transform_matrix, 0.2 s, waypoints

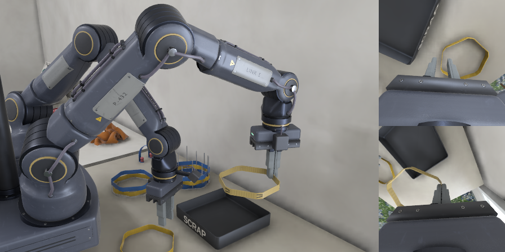R 548 -354 199, 0 1 -100, 93 -37 0, 0. L 329 -187 51, -1 1 -100, -86 -51 0, 26. Base. Camera -23 -924 576, 48 82 -31, 86 -51 -1
right matrix: 0.371 0.929 -0.002 0.548 0.929 -0.371 0.006 -0.354 0.004 -0.004 -1.000 0.199; gripper: 0.000
left matrix: 0.508 -0.861 -0.007 0.329 -0.861 -0.508 0.007 -0.187 -0.010 0.002 -1.000 0.051; gripper: 0.026
base: 0.000 0.000 0.000

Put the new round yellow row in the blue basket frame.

right matrix: 0.338 0.941 -0.005 0.549 0.941 -0.338 -0.002 -0.364 -0.004 -0.004 -1.000 0.201
left matrix: 0.508 -0.861 -0.006 0.330 -0.861 -0.509 0.002 -0.191 -0.005 0.004 -1.000 0.043
